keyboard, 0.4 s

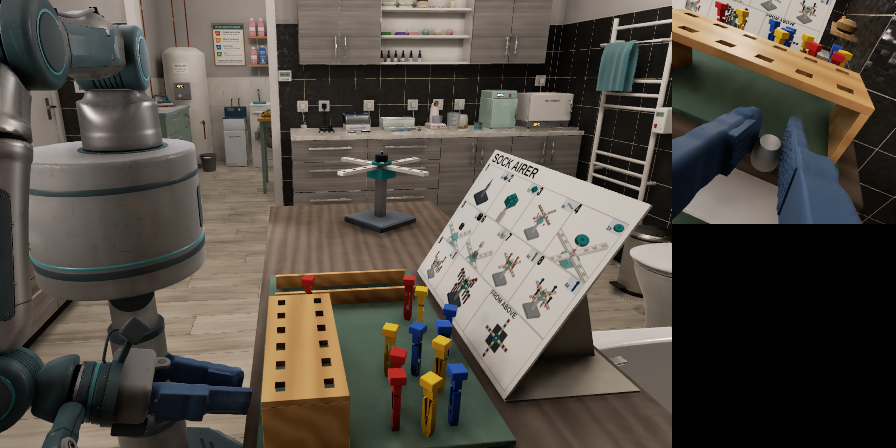R -118 370 465, 93 27 27, 28 0 -96, 20. Base. Camera 413, 0 31 95, 100 1 0

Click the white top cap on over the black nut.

> a3 r10 x20
